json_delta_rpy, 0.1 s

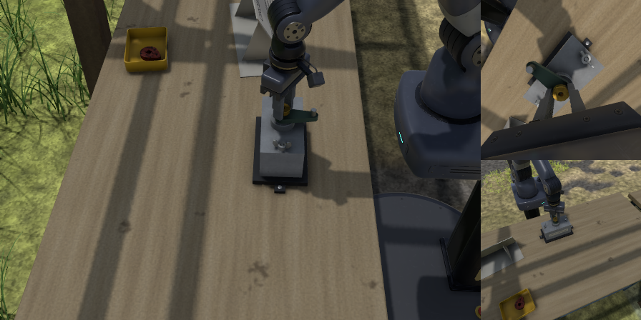R 439 90 136, 0 -1 -100, 53 85 0, 28. Base. Camera 471 964 958, 5 -66 -75, -100 -6 -1

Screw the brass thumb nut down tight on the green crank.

{"arm": {"position": {"x": -0.1, "y": 0.0, "z": 0.0}, "rotation": {"roll": 0.0, "pitch": -0.4, "yaw": -12.9}, "grip": 0.01}}
